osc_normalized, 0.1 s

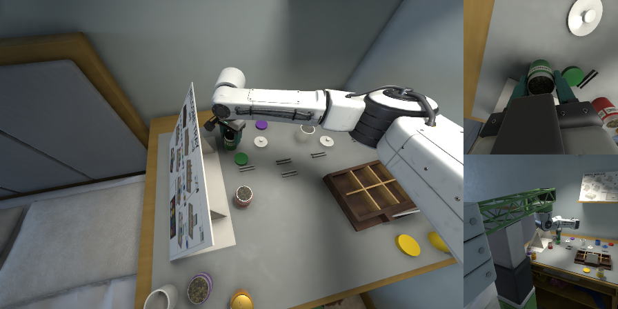R 881 106 61, 0 0 -100, -75 -66 0, 53. Base. Head -12 58. Camera 510 181 543, 52 -11 -85, -21 -98 0

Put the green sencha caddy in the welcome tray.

[-0.003, -0.023, 0.078, 0.000, 0.000, 0.000, 0.14, 0.000, 0.000, 0.000, 0.000, 0.000]
